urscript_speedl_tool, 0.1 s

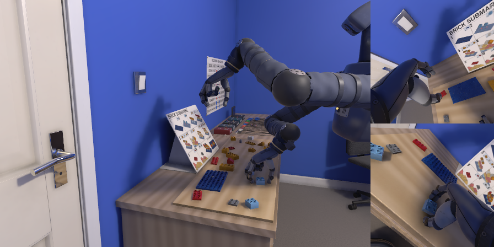R 296 417 980, -1 100 0, -99 0 17, 51, tips 15 14 124, 24 80 125, 6 80 125, -10 40 66, -21 39 59. L 116 105 984, 0 100 0, 98 0 -21, 51, tips 15 -14 124, 24 -80 126, 7 -81 125, -9 -40 66, -22 -39 59. Base. Camera 440, 0 18 98, 100 1 0

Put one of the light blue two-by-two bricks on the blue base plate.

speedl(in_tool([0.000, 0.000, 0.000, 0.00, 0.00, 0.00]), a=5) # right
rq_move(118) # right
set_thumb([0.000, 0.000, 0.000]) # right
set_index([0.000, 0.000, 0.000]) # right
set_middle([0.000, 0.000, 0.000]) # right
set_ring([0.000, 0.000, 0.000]) # right
set_little([0.000, 0.000, 0.000]) # right
speedl(in_tool([0.000, 0.000, 0.000, 0.00, 0.00, 0.00]), a=5) # left
rq_move(118) # left
set_thumb([0.000, 0.000, 0.000]) # left
set_index([0.000, 0.000, 0.000]) # left
set_middle([0.000, 0.000, 0.000]) # left
set_ring([0.000, 0.000, 0.000]) # left
set_little([0.000, 0.000, 0.000]) # left
set_base([0.000, 0.000, 0.00])
